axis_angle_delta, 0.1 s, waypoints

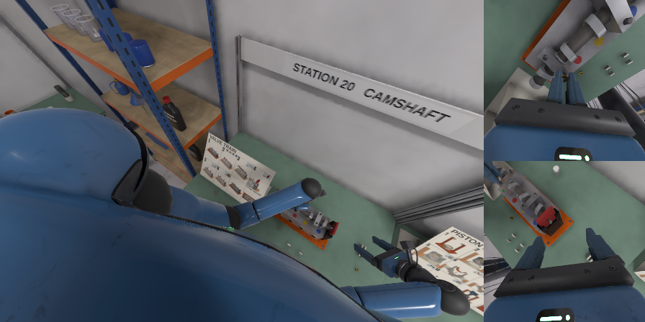R 368 -392 206, 45 45 -77, 71 -70 0, 80. L 403 -89 159, 0 0 -100, -89 -45 0, 12. Base. Camera 91 31 936, 46 24 -85, 46 -89 0

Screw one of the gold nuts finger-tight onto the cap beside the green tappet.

right position: -0.1 0.1 0.0; rotation: 0.93 0.00 0.38 0.4
left position: 0.0 -0.1 -0.3; rotation: 0.00 -0.34 -0.94 0.4; gripper: 0.0
base: 0.0 0.0 0.1
